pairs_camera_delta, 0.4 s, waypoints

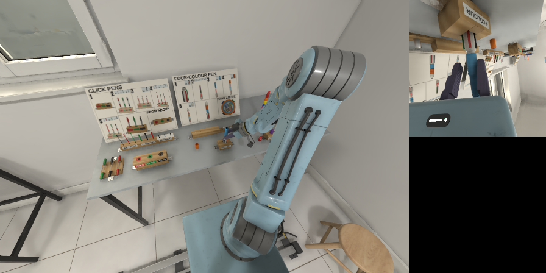R 116 -1 714, -71 33 63, -24 72 -65, 29. Camera 610, 0 -68 -73

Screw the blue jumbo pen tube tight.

position x=+0 y=+2 z=-4 rotation rx=-0.5 ry=-0.7 rz=-3.7 grip=+1
